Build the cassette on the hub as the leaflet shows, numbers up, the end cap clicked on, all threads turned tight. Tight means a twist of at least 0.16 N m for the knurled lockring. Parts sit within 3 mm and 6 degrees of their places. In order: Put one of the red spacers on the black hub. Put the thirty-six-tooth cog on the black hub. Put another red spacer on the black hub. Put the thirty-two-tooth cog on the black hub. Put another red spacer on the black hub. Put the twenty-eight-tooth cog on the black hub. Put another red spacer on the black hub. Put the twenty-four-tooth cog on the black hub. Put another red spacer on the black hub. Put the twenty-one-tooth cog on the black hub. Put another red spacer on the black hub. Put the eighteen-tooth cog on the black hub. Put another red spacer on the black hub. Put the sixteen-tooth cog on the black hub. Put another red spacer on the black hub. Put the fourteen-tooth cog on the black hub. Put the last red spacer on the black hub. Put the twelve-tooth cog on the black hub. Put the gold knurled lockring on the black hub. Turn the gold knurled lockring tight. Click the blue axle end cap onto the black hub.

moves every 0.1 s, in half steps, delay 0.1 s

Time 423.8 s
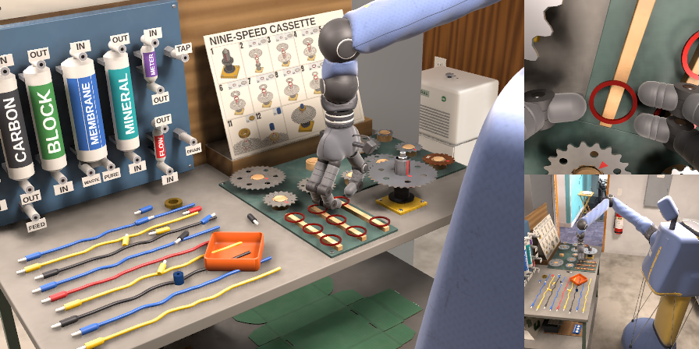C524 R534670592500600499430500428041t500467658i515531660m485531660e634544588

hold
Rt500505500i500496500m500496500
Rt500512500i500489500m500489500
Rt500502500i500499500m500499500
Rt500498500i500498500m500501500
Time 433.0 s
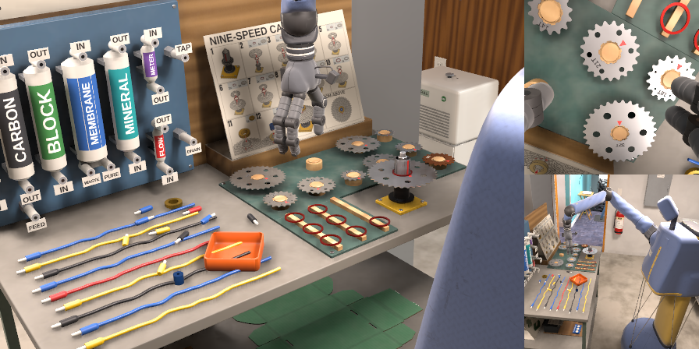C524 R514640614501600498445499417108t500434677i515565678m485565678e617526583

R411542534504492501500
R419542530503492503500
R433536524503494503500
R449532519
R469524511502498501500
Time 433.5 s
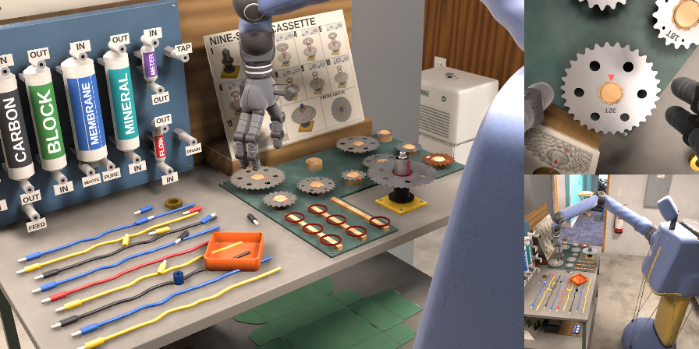C524 R492651622501600499450500413108t500434677i515565678m485565678e591531584

R484520505
hold
hold
R501496498501500503500
hold
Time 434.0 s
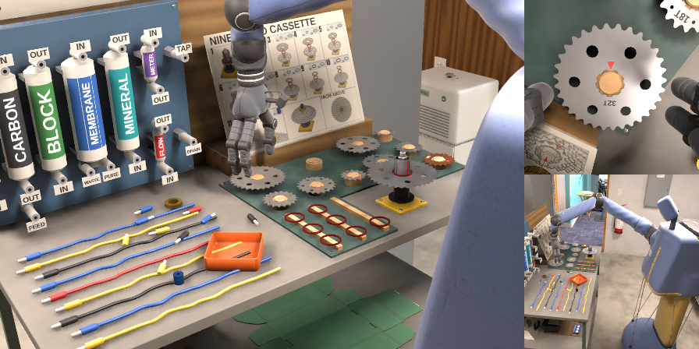C524 R489654624500600500451500413108t500434677i515565678m485565678e586535584

R499500497
R499508496
R501518496e495526509
R501530496e499542515
R501536496e498544514
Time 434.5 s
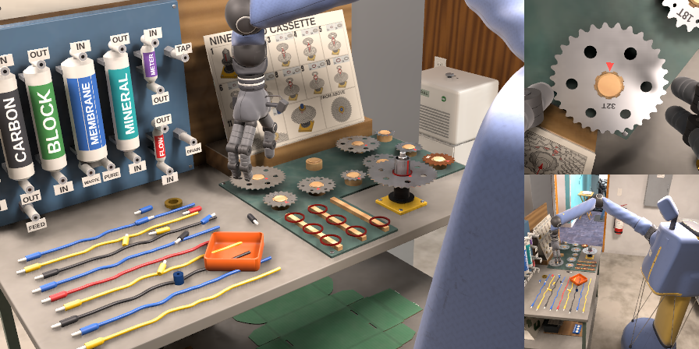C524 R489658624500600500451500413108t500434677i515565678m485565678e586537585

R501530496
R499516496
hold
R501502496
R501502498
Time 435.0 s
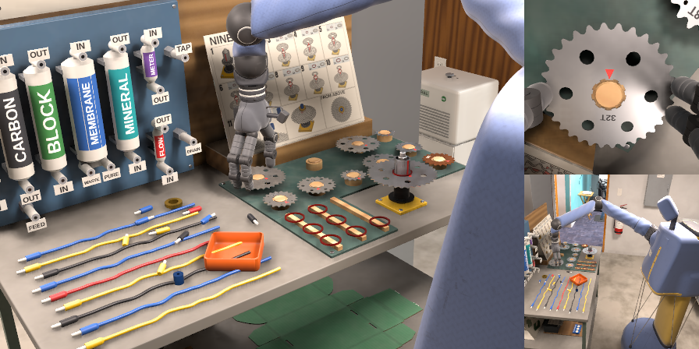C524 R489663623500600500451500413109t500433677i515565678m485565678e587542587

hold
Rt500509500i500495500m500495500
Rm500494500
Ri500494500
Rt500503500i500494500m500494500
Rt500498500i500494500m500493500
Ri500498501m500498501
Rt500506501i500493501m500493501
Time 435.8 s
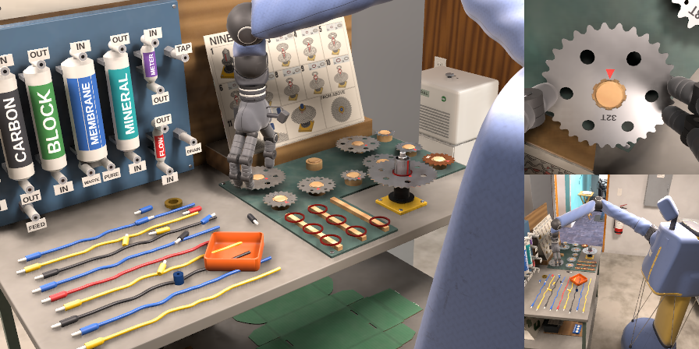C524 R489663623500600500451500413101t500438676i515561677m485561677e587542587

Rt500516501i500488501m500487501
Rt500521500i500483500m500483500
Rt500521499
Rt500522498i500481499m500481499
Rm500480499
Rt500523498
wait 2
R501496498
R503488497
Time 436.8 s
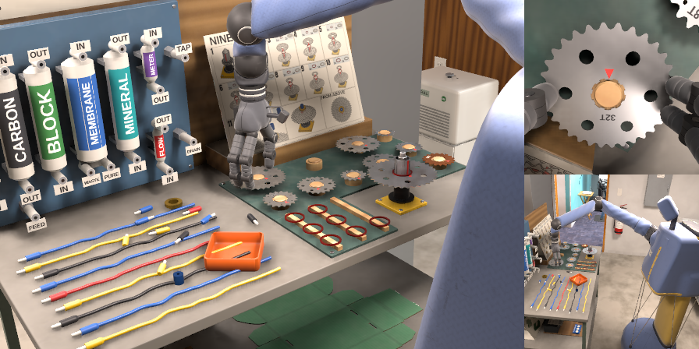C524 R489663623500600499451499413099t500438677i515560678m485560678e587542587

R507468492
R515446486
R530434480500504500500
R545436479500508500500
R563442474501512498500e564474498
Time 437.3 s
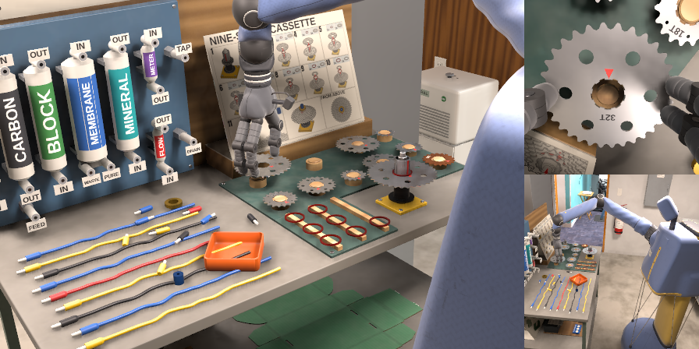C524 R493653621499600500449500414099t500438677i515559678m485560678e592538586

R578444469501514498500e578476498
R586446463498516499500e591482498
R591452460498518499500e594490497
R593460461499520497500e594496495
R595462460499520497500e594504495
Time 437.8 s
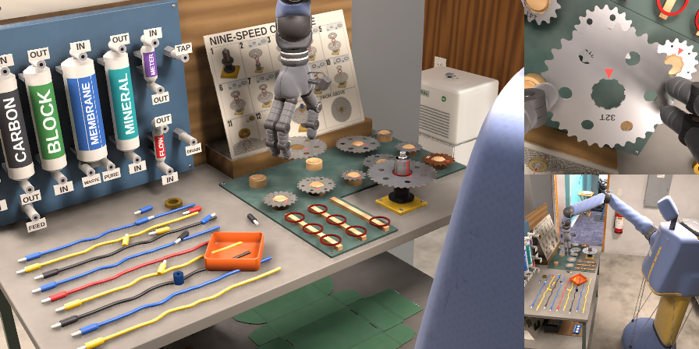C524 R515640612499600501438500422099t500438677i515559678m485560678e616531586

R595466460499520497500e597506492
R595470460498520499500e596512490
R597474461498520499500e597518488
R597476460499520497500e595522485
R598482459499518497500e594516478
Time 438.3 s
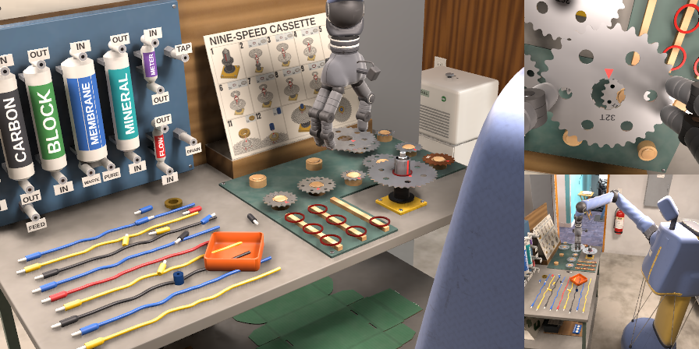C524 R540633603499600501424500435099t500438677i515559678m485560678e644533583

R598488459497518497500e594508472
R593496461497516497500e586504469
R583508464499514497500e577508471
R562522472499510497500e559520481
R537532483499506497500e535528495
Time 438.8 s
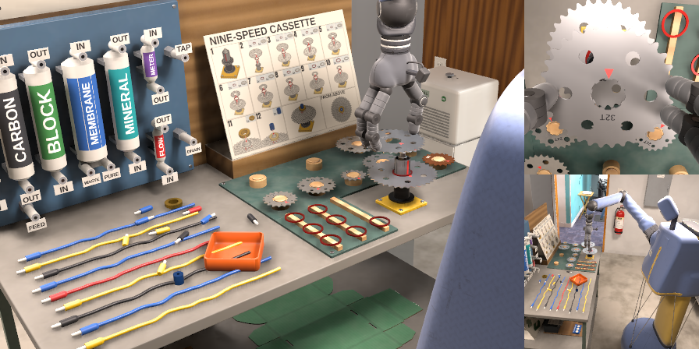C524 R564633593499600501416500446099t500438677i515559678m485560678e668536575

R518534491e514524502
R506524496
R499512496
R499504496
hold
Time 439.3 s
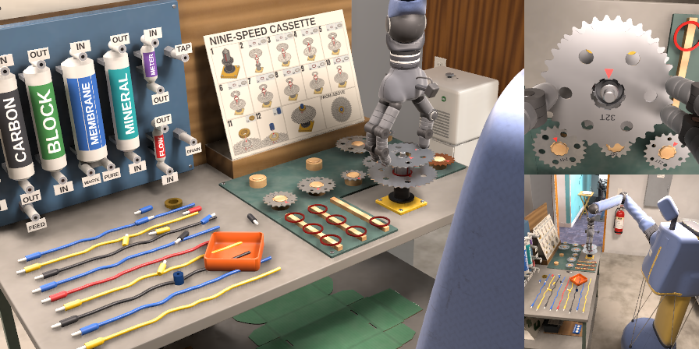C524 R567640592500600500415500448099t500438677i515559678m485560678e672540575

R501498498
hold
hold
hold
R499496496
R497496495
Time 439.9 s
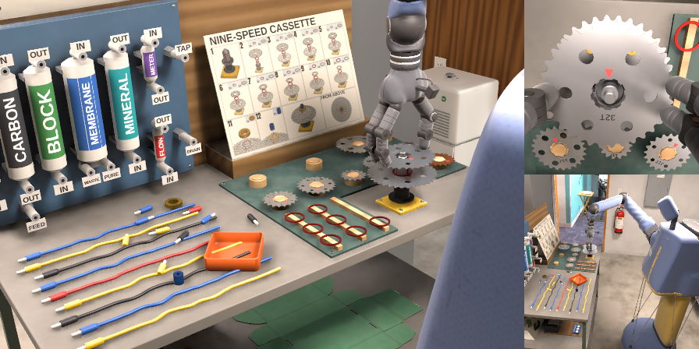C524 R567641592500600500415500448099t500438677i515559678m485560678e672540575

R497500497
R499502497
R501504498
R501502496
R501504496
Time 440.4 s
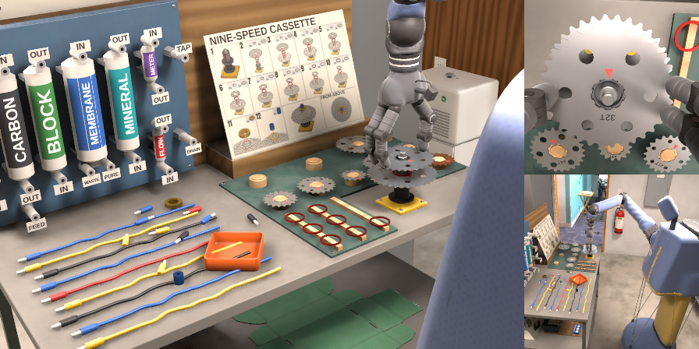C524 R567642592500600500415500448099t500438677i515559678m485560678e671541575

R499506497
R499508497
R499508497
R501508496
R501506496
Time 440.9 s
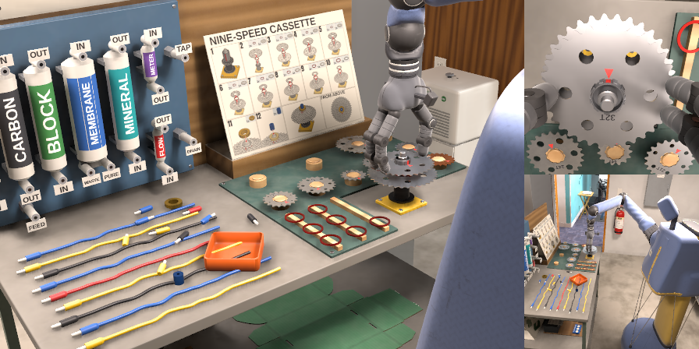C524 R567645592500600500415500448099t500438677i515559678m485560678e671542576

R501506498
R499508497
R499508496
R499508496
R501508498e504502499
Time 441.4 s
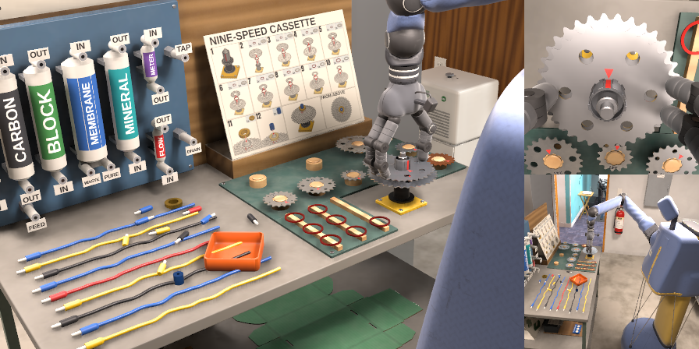C524 R567648592500600500415500448099t500438677i515559678m485560678e671543576

R501506498
hold
R499498496
hold
hold
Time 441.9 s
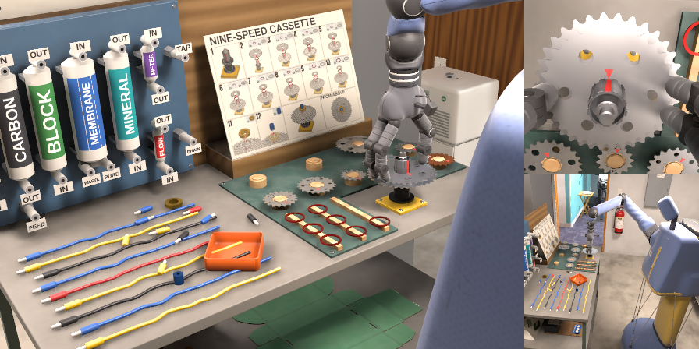C524 R567650592500600500415500448099t500438677i515559678m485560678e671543576

Rt500517500i500486500m500485500
Rt500506500i500495500m500495500
Rt500499500i500501500m500501500
R501498498t500498500i500503500m500503500
Rt500496500i500504500m500504500
Rt500495500i500505500m500505500
Rt500493500i500507500m500507500
Ri500507500m500507500
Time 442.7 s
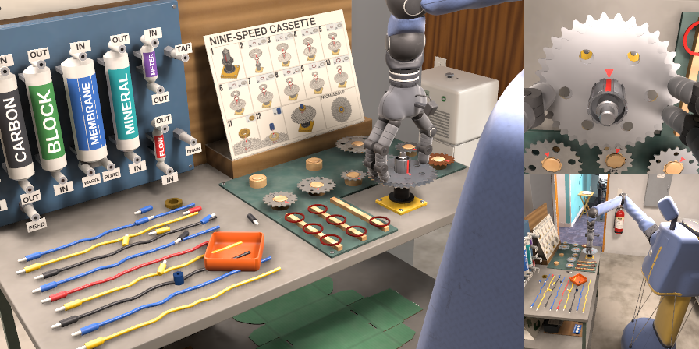C524 R567650592500600500415500448105t500435677i515562678m485562678e671543576

Ri500506500m500506500
Ri500502500m500502500
Ri500499500m500499500
R499488497t500500499i500497500m500497500
R499478497t500505500i500498500m500498500
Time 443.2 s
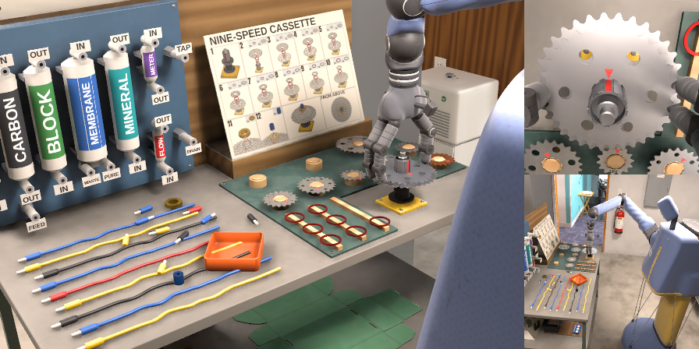C524 R567650592500600500415500448116t500430677i515569678m485569678e671543576

R499466496t500510501i500496501m500496501
R501460496t500514501i500493501m500493501
R501472496t500497500i500501500m500499500
R501488498t500494499i500502499m500502499
hold
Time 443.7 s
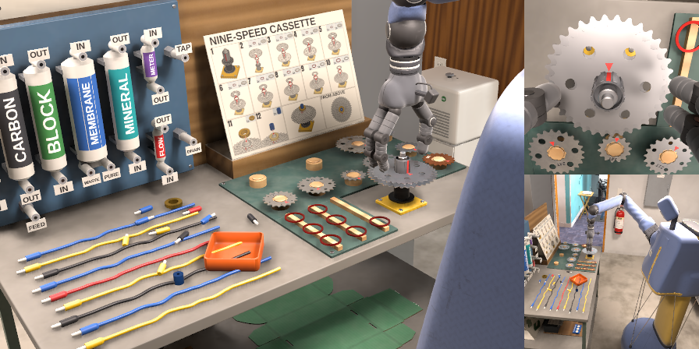C524 R567643592500600500415500448100t500440677i515563679m485563679e672541575

hold
R497478497t500505500i500496500m500496500
R491462495t500514500i500488500m500487500
R470456490i500487500e477470501
R446464486i500488500m500487500e451458507
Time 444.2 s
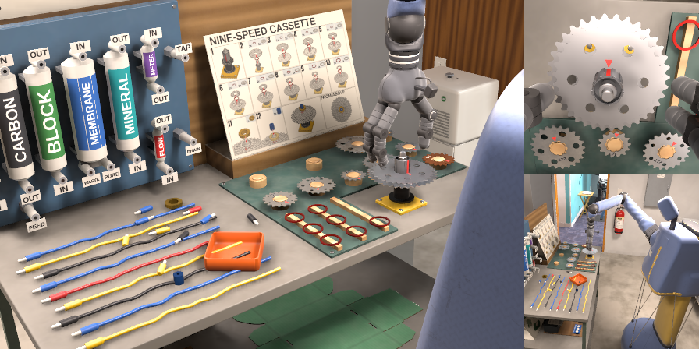C524 R566639592500600500415500448102t500438676i515562678m485562678e671540575

R421482484500498500500i500488498m500488497e426454513
R408502480t500502500i500488493m500488493e412464519
R401518480t500504500i500488489m500488488e405472521
R402530478499498502500t500510494i500487484m500487485e402484522
R406542478499496502500t500512490i500489489m500490489e405496521
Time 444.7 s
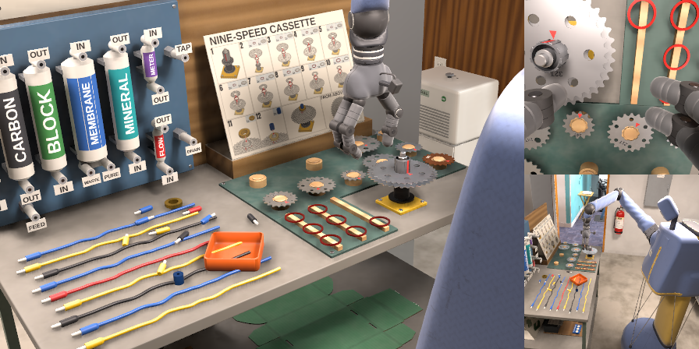C524 R546637588501600500415501447072t500447676i515542672m485541671e650528579

R412552479t500512486i500496493m500496494e408510522
R423560483501498503500t500512487i500497498m500498498e419518522
R439562486t500508496i500498498m500498498
R459560489t500497503i500498500m500499500e461546523
R475552492501498504500t500498500i500499500m500499500e484560524
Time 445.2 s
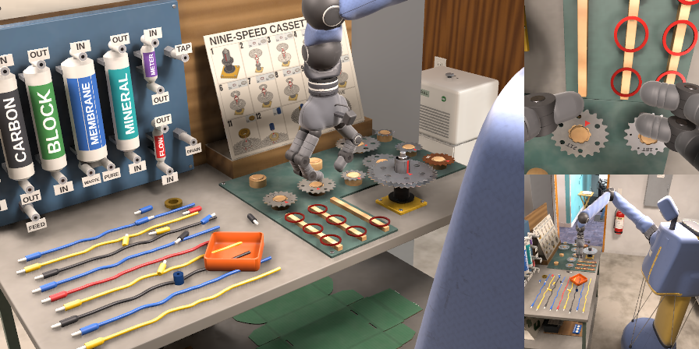C524 R524651584502600500416501445043t500466660i515532660m485532660e625528584

R491540497t500501496e494552519
R497526497t500503496i500498500m500498500e501528511
Rt500508496i500493498m500493498
Rt500501499i500499500m500499500
R501496498t500501499i500502500m500502500
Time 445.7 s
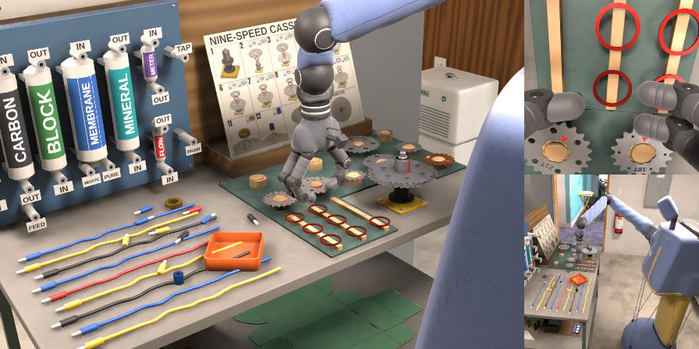C524 R521661583500600500417500445040t500467659i515529660m485529660e622536587

Ri500504501m500504501
hold
R499498497
hold
R498498499
hold
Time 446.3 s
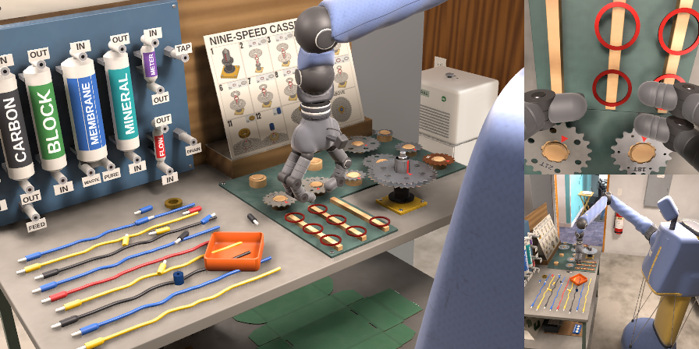C524 R521661583500600500417500445041t500468658i515531660m485531660e622537587

hold
hold
R501506496
R501520496
R501532496
R501536496
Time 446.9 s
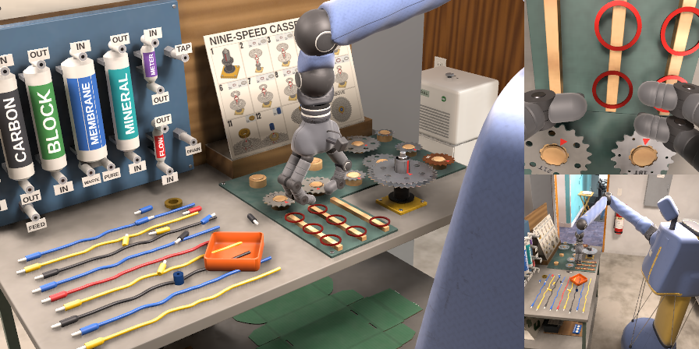C524 R521664583500600500417500445041t500468658i515531660m485531660e622538588

R501528496
R501516498
R501506498
hold
hold
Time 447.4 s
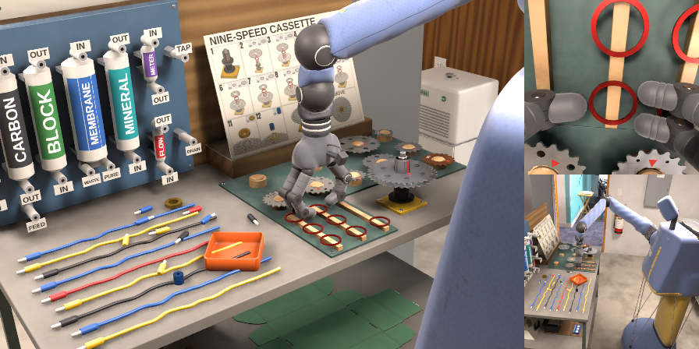C524 R521670583500600500417500445041t500468658i515531660m485531660e620542589

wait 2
Rt500507500i500492500m500492500
Ri500489500m500489500
hold
Rt500499500i500500499m500500499
Rt500501499i500501499m500501499
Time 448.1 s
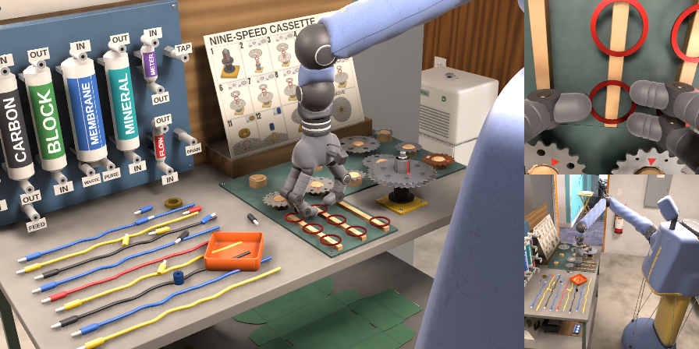C524 R521670583500600500417500445030t500471659i515524661m485524661e620541589

Rt500502498i500501499m500501499
Rt500503499i500499500m500499500
Ri500498500m500498500
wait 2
R501490496t500503499
R501476496
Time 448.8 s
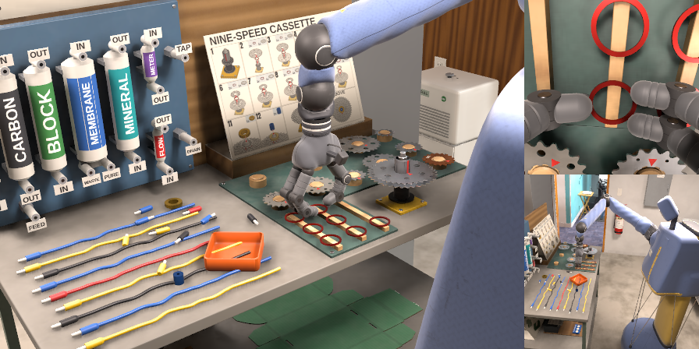C524 R521670583500600500417500445030t500472658i515525660m485525660e621542589

R503458499e509480492
R509446499
R523434501
R540428505
R560426509e571480483
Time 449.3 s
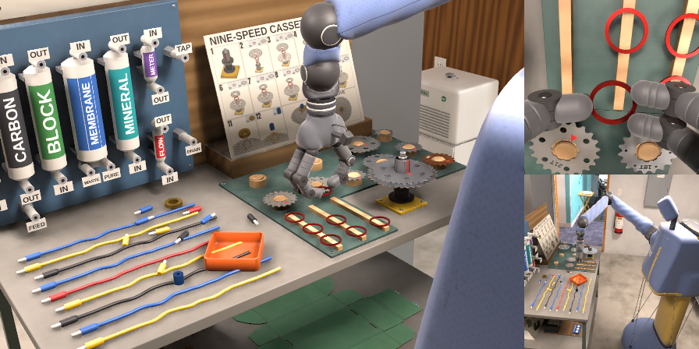C524 R525658584499600500417500445030t500473658i515525660m485525660e626537587

R573430514
R582438514
R590450515
R596460517e594518478
R597468517i500497499m500497499e590524477
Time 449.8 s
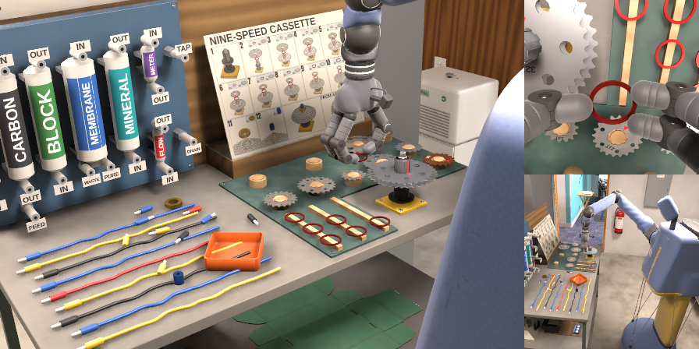C524 R545642588499600500417499445030t500473658i515525660m485525660e650535582

R592480516e587534478
R584494513e576532479
R565514509e551528485
R539528504
R516532501
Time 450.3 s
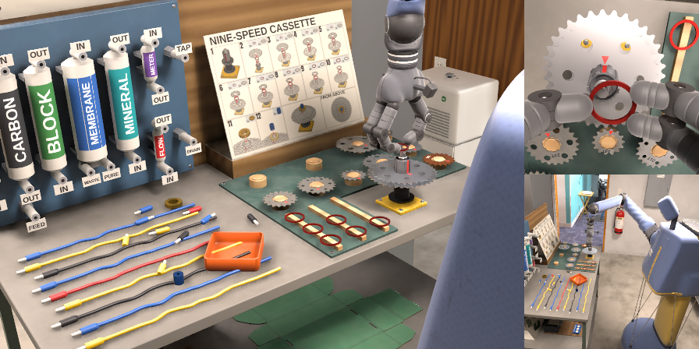C524 R566641592499600500417499444029t500473658i515524660m485525660e671543576

R504522499
R501510498
hold
R501498496
hold
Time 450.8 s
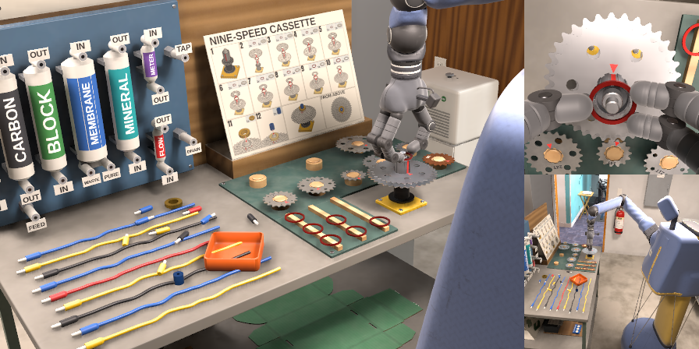C524 R568646592500600500417500445029t500473658i515524660m485525660e673545576

hold
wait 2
R501500498
R501504498
R501506496
R499504496
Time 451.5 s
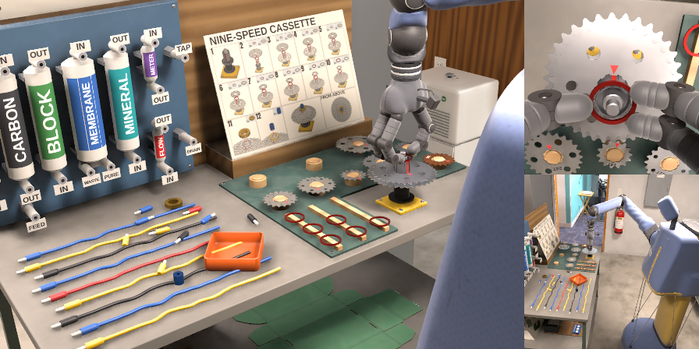C524 R568647592500600500417500445029t500473658i515524660m485525660e673546576

R499504497
R499506497
R501506498
R501506498
R501506496
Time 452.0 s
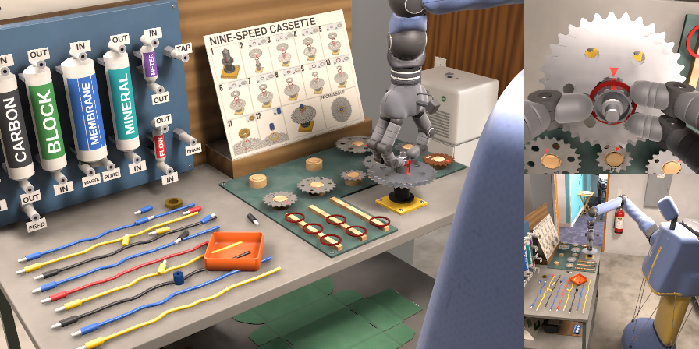C524 R568649592500600500417500445029t500473658i515524660m485525660e673547577

R499508496
R499508497
R501508498
R501508498
R499506496
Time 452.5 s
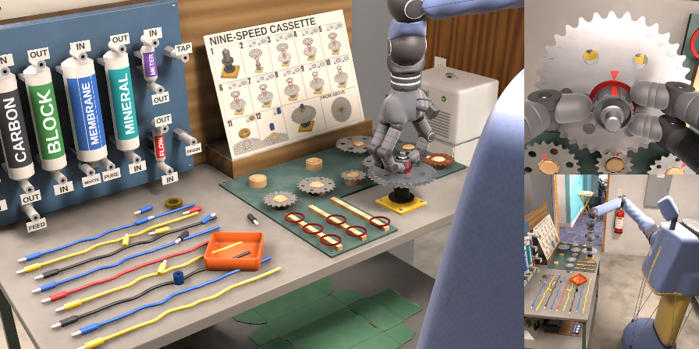C524 R568652592500600500417500445029t500473658i515524660m485525660e672548577

R499506497
R499506497
hold
hold
hold
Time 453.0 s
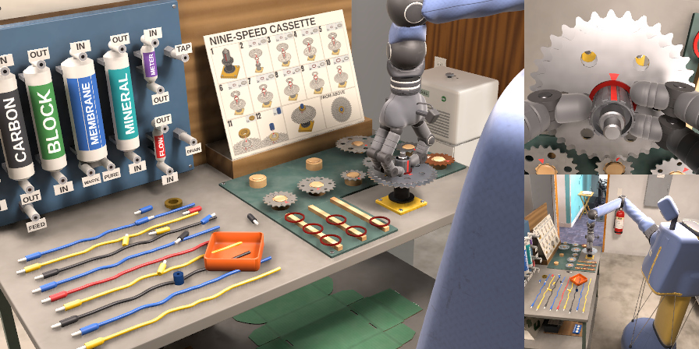C524 R568654592500600500417500445029t500473658i515524660m485524660e672549577

Rt500502500i500499500m500499500
Rt500501500i500499500m500499500
Rt500498500i500502500m500502500
Rt500497500i500503500m500503500
Rt500495500i500505500m500505500
Rt500494501i500507500m500507500
Rt500494501i500507500m500507500
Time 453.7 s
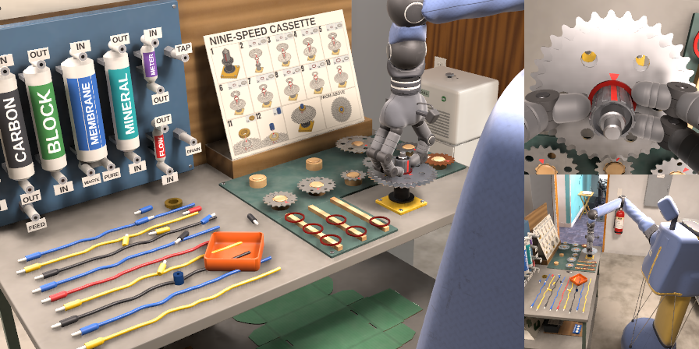C524 R568654592500600500417500445033t500470658i515526660m485526659e672549577

Ri500506501m500506501
hold
Rt500498501i500499500m500499500
Rt500501501i500497500m500497500
Rt500504500i500495499m500495499
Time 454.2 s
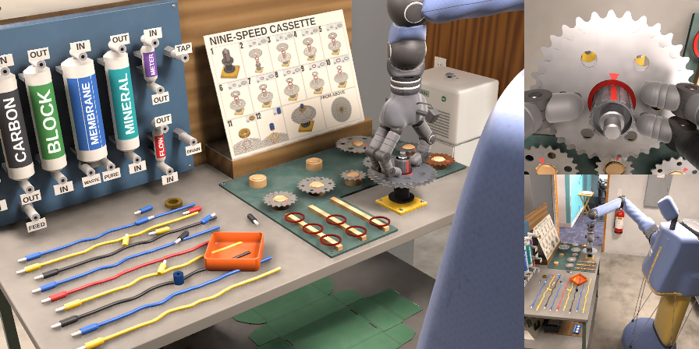C524 R568654592500600500417500445045t500465659i515532660m485533660e672549577

hold
Rt500504498
Rt500499500i500503501m500503501
Rm500503501
hold
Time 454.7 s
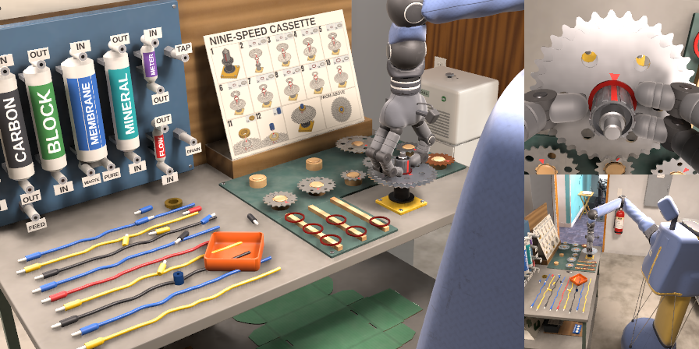C524 R568654592500600500417500445037t500469658i515528659m485529659e672549577

R501490498t500493504i500510507m500510507e503494497
R501472498t500486513i500516518m500516518
R499450502t500477517i500529519m500529519
R497436508t500480513i500519511m500518511
R494426523500498500500i500512503m500511503e490466492
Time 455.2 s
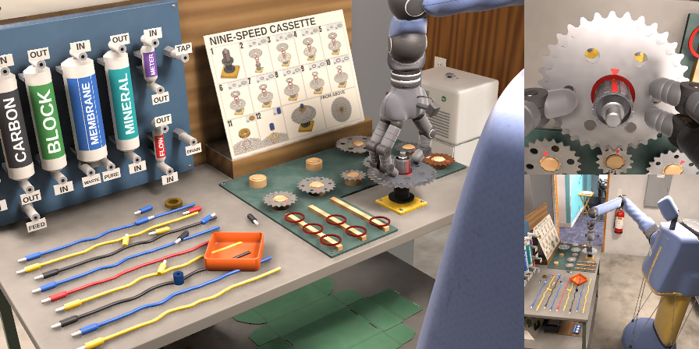C524 R568649593500600500417500445071t500454670i515547675m485547675e673546576

R489424545501496498500t500495502i500502500e482448492
R486434567501494498500t500499500m500501500e470446494
R483456585501494498500t500499500e461462504
R481476597500494500500e454474510
R481496601500494500500t500499500e451484515
